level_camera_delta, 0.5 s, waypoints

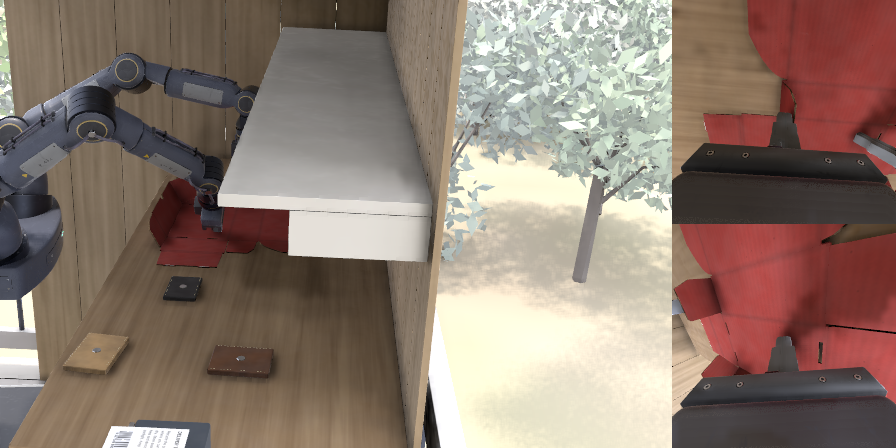R -253 821 1949, 1 81 59, 0 59 -81, 0. L -193 764 2118, 0 100 0, -1 0 -100, 0. Base. Camera 836, 2 38 93, 100 -5 0

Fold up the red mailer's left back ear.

R499514498497500501500 L500540460500500500501 B500500500
